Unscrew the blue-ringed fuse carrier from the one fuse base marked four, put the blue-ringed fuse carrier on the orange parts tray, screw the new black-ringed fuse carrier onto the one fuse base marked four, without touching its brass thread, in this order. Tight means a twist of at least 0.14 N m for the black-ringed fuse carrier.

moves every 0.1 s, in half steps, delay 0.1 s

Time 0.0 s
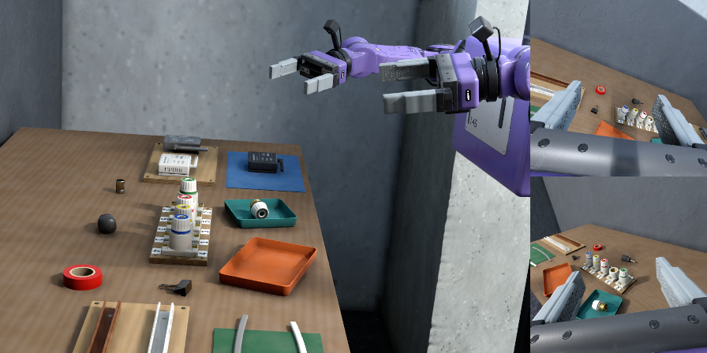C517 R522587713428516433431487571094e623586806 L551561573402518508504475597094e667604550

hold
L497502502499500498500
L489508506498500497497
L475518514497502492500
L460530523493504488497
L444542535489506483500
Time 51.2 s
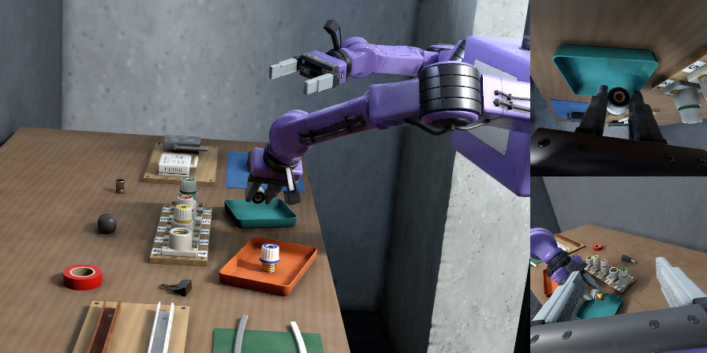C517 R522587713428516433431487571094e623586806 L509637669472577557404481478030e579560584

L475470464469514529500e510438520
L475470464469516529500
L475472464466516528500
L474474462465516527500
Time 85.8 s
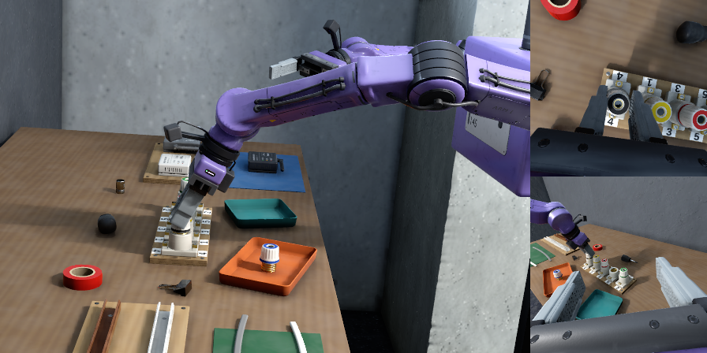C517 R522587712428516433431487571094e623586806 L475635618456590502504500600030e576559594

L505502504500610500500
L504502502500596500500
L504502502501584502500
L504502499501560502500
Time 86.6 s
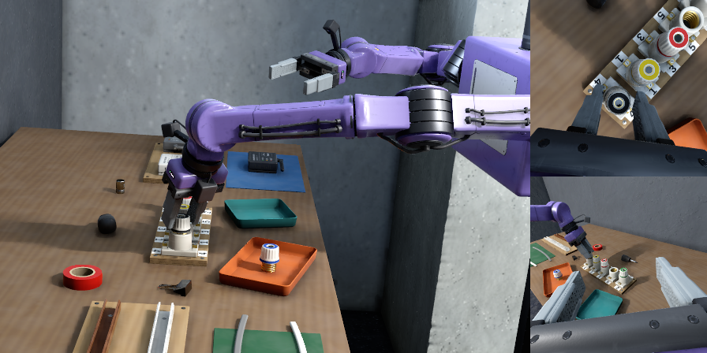C517 R522587712428516433431487571094e623586806 L476635619475590535581500559038e573575596

L498498497501408502500
L499498496500394500500
L500500493500382500500
L501498494500378500500e494444570
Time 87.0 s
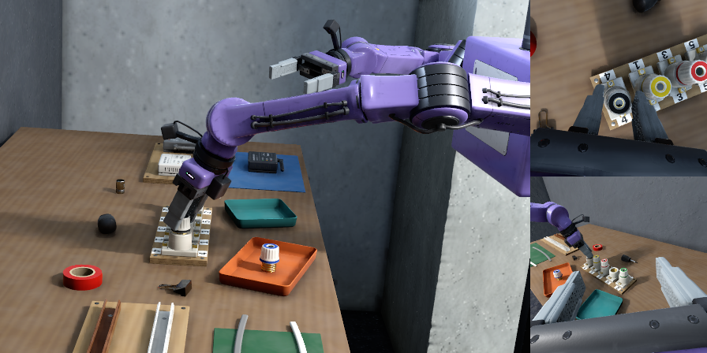C517 R522587713428516433431487571094e623586806 L476635618459590514533500594038e576561591

L500500493498376501500
L501498494498376501500
L501498494498384501500
L500496497498398501500
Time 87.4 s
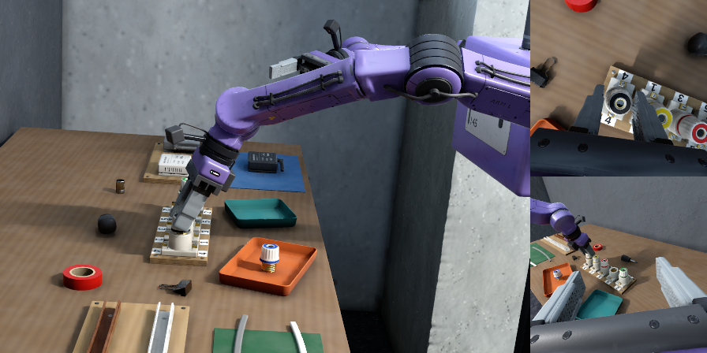C517 R522587713428516433431487571094e623586806 L476635617459590487469500595038e574557603

L502498499498412501500
L504498502500438500500
L504500505500468500462
L501500502500512500500
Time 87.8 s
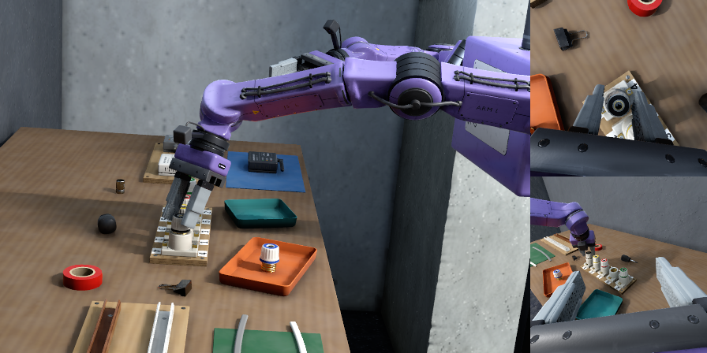C517 R522587713428516433431487571094e623586806 L476635616472590466423500564038e572569618

L499502498499548498500
L498502501500574500500
L497502502500592497500
L498502504500608497500e519454410
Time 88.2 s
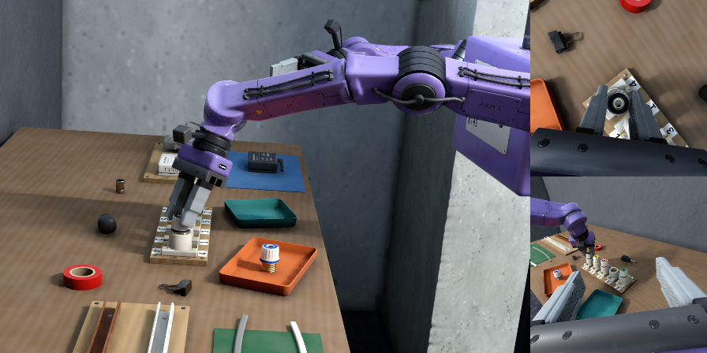C517 R523587713428516433431487571094e623586806 L476635617466590472437500577030e572563613

L499504506500620497500
L502502506500626500500
L502502506500624500500
L504502505500622500500
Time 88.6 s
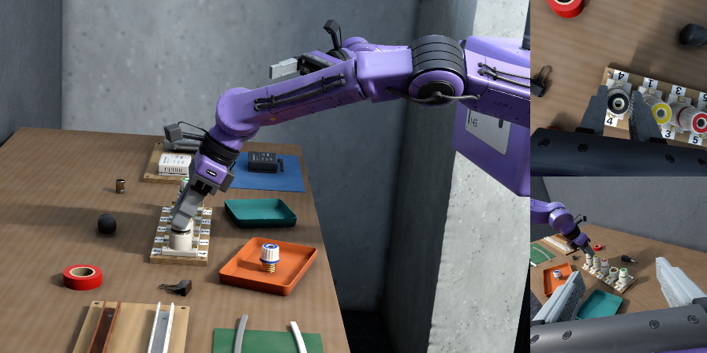C517 R522587713428516433431487571094e623586806 L475635618456590500500500600030e575558596

L504502505500612500500
L504502502500600500500
L503502500500588500500
L503502500501564502500
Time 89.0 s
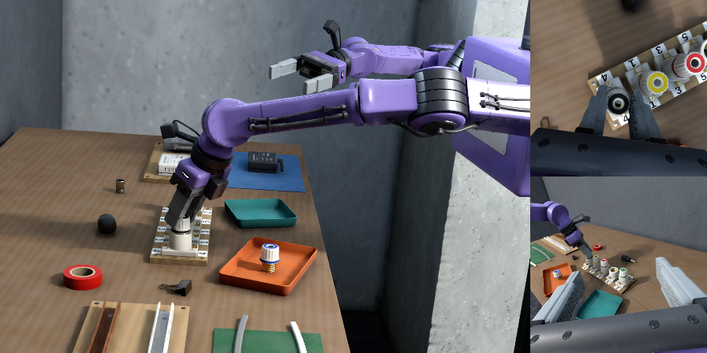C517 R522587713428516433431487571094e623586806 L476635619467590528564500577030e575568590

L503502500501536502510
L499502498500492503508
L498502497498456501500
L498498497498428501500e517436447
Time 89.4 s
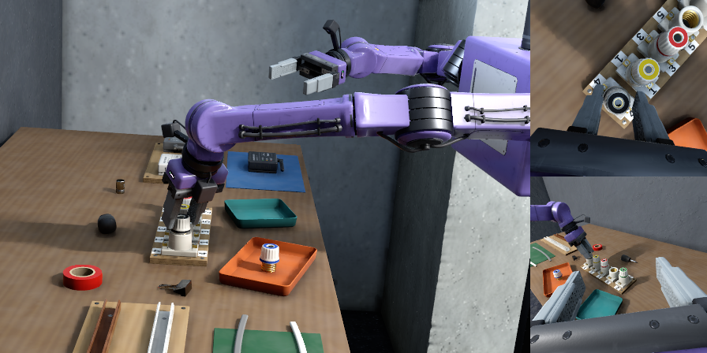C517 R522587713428516433431487571094e623586806 L476636619475590536582500558039e573575597

L499498496500410500500
L499498496500396500500
L499500496501386502500
L499500496501378502500e494442570
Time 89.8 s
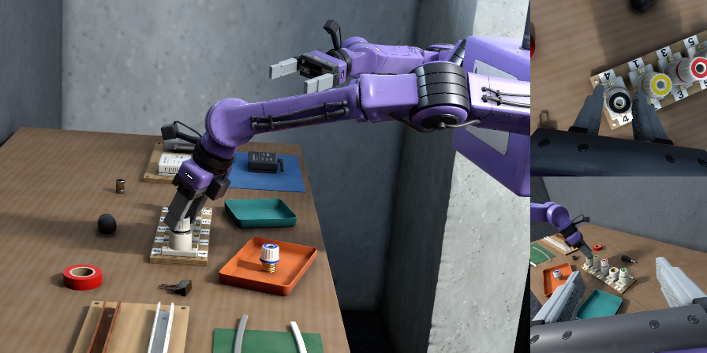C517 R522587713428516433431487571094e623586806 L476635618460590515536500593038e576561592

L500500493500374500500
L500498493498374501500
L501496494498384501500
L502498496498398501500
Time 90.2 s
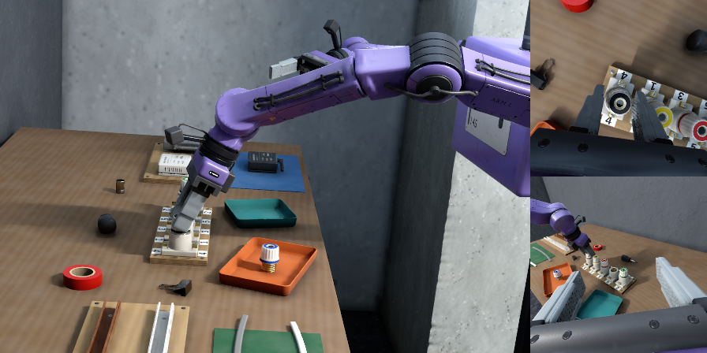C517 R522587713428516433431487571094e623586806 L476636617460590484463500593038e574558608

L502498496500410500500
L503500500500430500500
L504500505
L502500503497500500462
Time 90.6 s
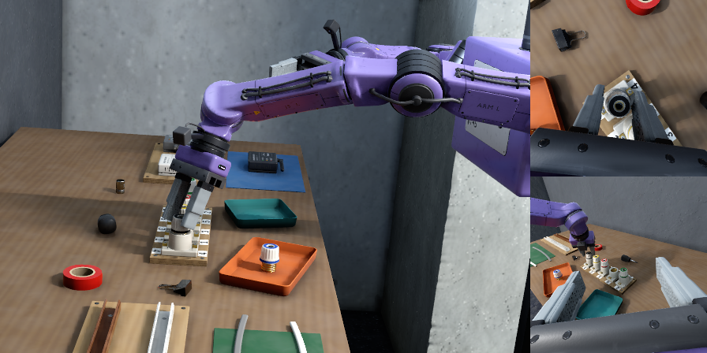C517 R522587712428516433431487571094e623586806 L476635616472590466422500563038e572571620

L500500500499538498500
L498500501500564500500
L498500501502584499500
L498500504502602499500
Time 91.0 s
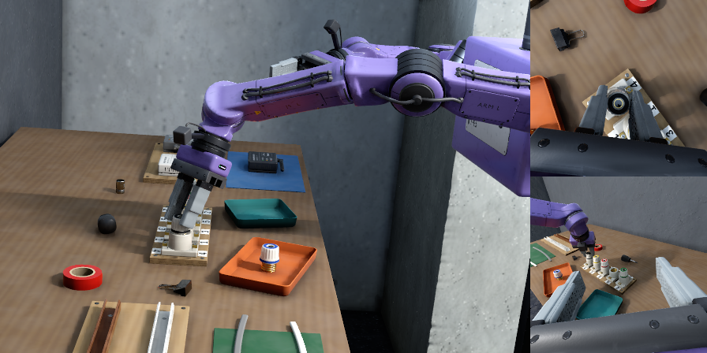C517 R523587713428516433431487571094e623586806 L476635617465590472438500578030e573560612

L499502506500616497500e517470404
L500502507499624498500
L502502506500626500500
L502502506500624500500
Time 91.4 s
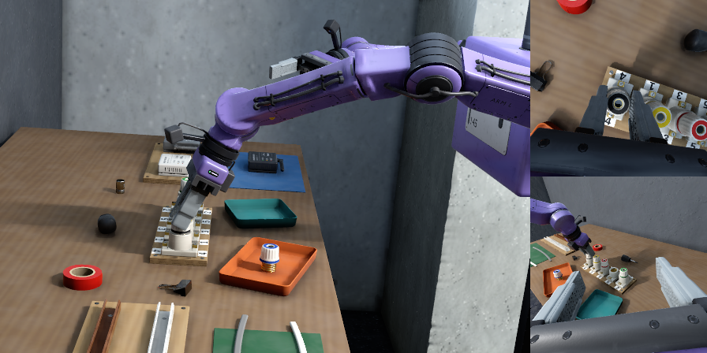C517 R522587712428516433431487571094e623586806 L475635618457590497492500600030e575557599

L504500505500618500500
L504500505500606500500
L502500503500594500500
L501500502501576502500
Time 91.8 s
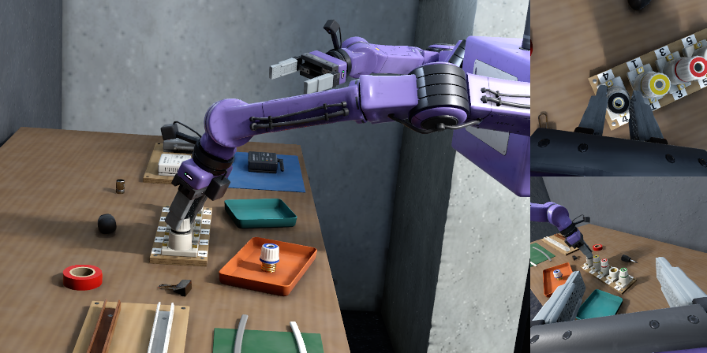C517 R522587712428516433431487571094e623586806 L476635619465590526559500581031e575567590

L501500502501548502500
L500502500500522503500
L500502500
hold
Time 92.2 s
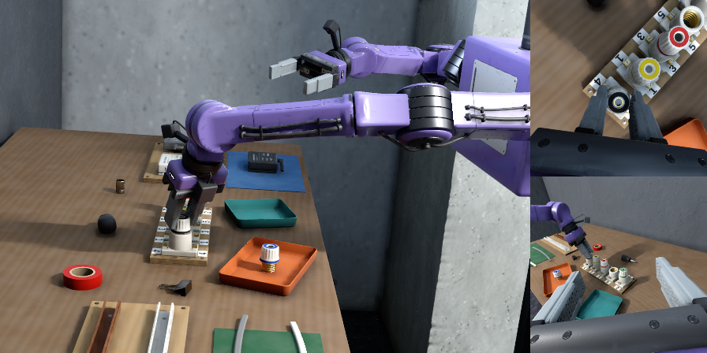C517 R522587713428516433431487571094e623586806 L476635619476590536582499557031e573575598

L500502500500502500500
hold
hold
hold
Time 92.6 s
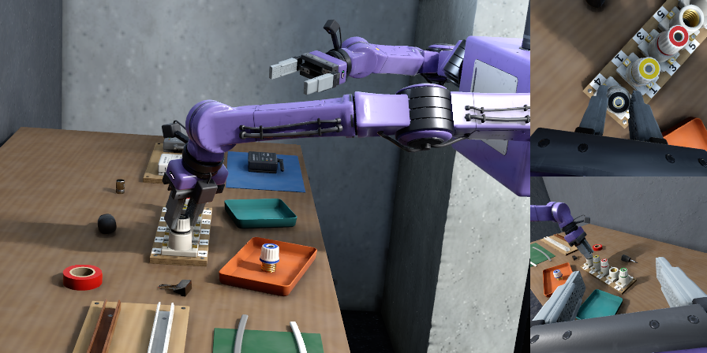C517 R522587713428516433431487571094e623586806 L476635619476590536583500556030e573575598

L500502500500502500510
L500502500500502500508
hold
L500498500
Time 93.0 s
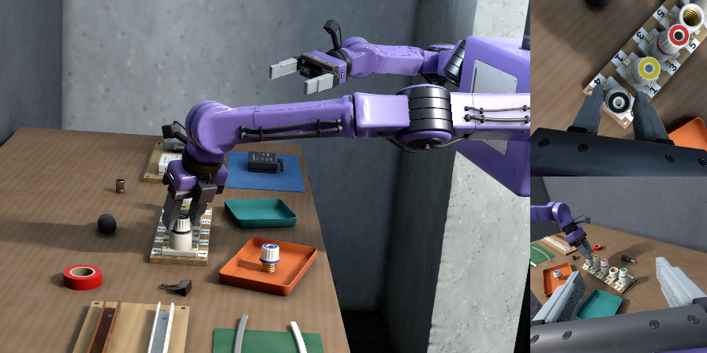C517 R522587713428516433431487571094e623586806 L476636619476590536583500556038e573576598

L499498498500488500500
L499498498500462500500
L498500497500434500500
L500498497500418500500
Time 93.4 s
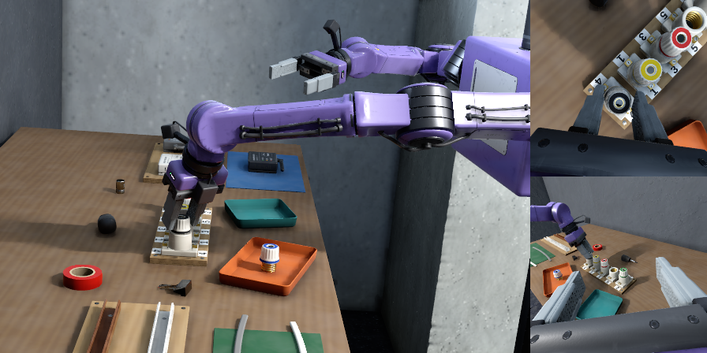C517 R522587713428516433431487571094e623586806 L476636619473590534579500562038e573574596

L500498497501420502500
L499498498501446502500
L499500498500474500462
hold
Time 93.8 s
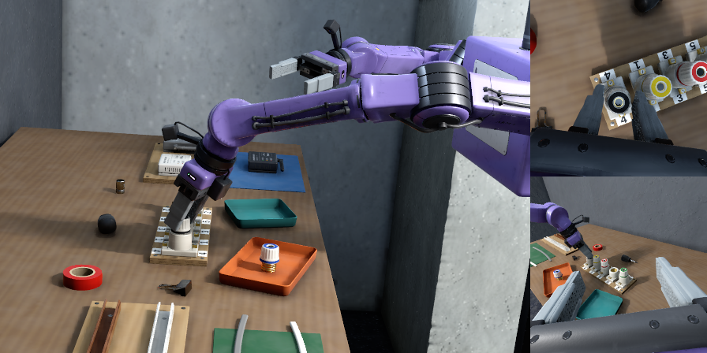C517 R522587713428516433431487571094e623586806 L476636619461590519544500590038e576564589

hold
hold
L500500500500508500500
L501500502500536500500
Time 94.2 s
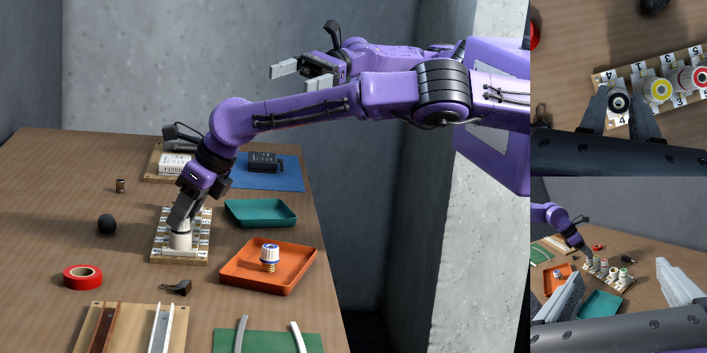C517 R522587713428516433431487571094e623586806 L476636619460590518542500591030e576564589

L501500502500566500500
L501500502500584500500
L501500502500582500500
L501500502498554501500
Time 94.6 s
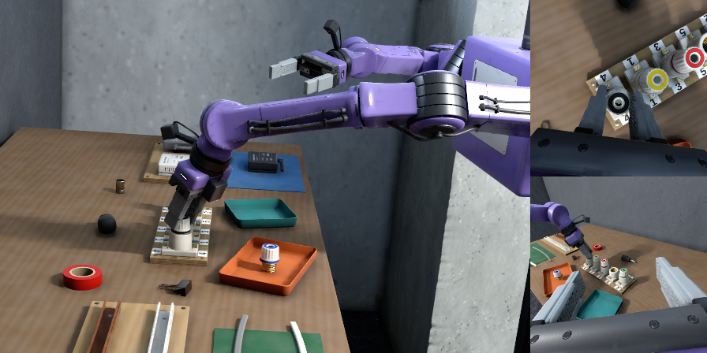C517 R522587712428516433431487571094e623586806 L476636619468590530567499574031e575570591

L500500500498528501500
hold
hold
hold
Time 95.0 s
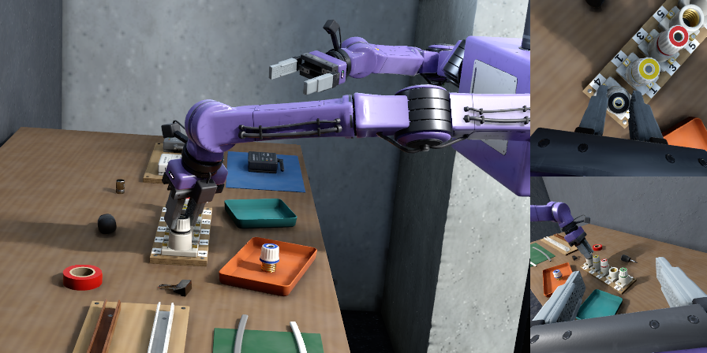C517 R522587713428516433431487571094e623586806 L476635619476590536583500556030e573576599

L500500500500500500512
hold
hold
L500500500
